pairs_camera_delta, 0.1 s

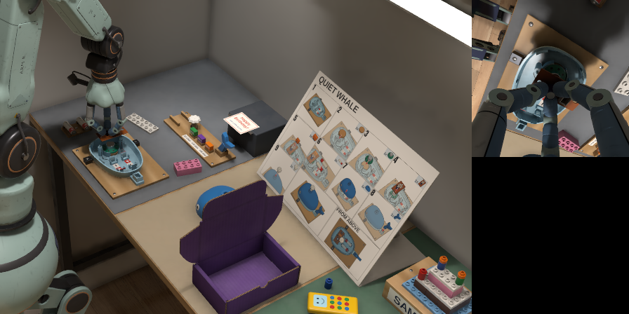R -316 -70 1864, -6 78 62, 81 -32 49, 8, tips 0 -11 146, 11 6 146, -10 6 146. Base. Camera 1204, 6 -78 -62

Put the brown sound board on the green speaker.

position x=-3 y=+1 z=-2 rotation rx=-0.2 ry=-0.2 rz=+0.3 grip=-8 thumb thumb_x=+0 thumb_y=+11 thumb_z=-6 index index_x=-13 index_y=-8 index_z=-7 middle middle_x=+13 middle_y=-8 middle_z=-8 | base forward=+0 left=+0 turn_left=+0.0
